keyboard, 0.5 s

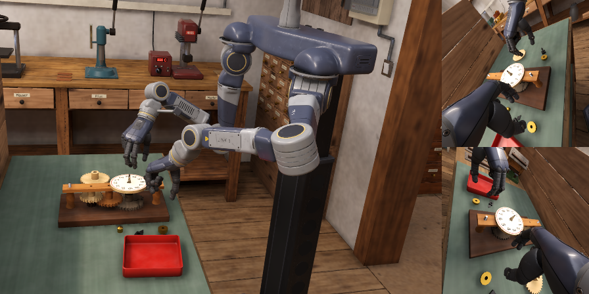R -212 650 1420, 0 100 0, -45 0 -89, 49, tips 15 15 125, 24 78 126, 6 78 125, -10 40 63, -22 40 57. L -108 647 1213, -1 100 0, 85 0 -52, 48, tips 15 -16 124, 24 -78 125, 6 -78 126, -10 -41 65, -22 -40 59. Base. Camera 777, 3 38 93, 100 -9 0

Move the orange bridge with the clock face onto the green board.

R> a72 r8 s91 q25 x1 thumb 0 1 0 ring 0 0 1 little 0 0 1 L> a25 r6 w80 e34 little 1 1 1
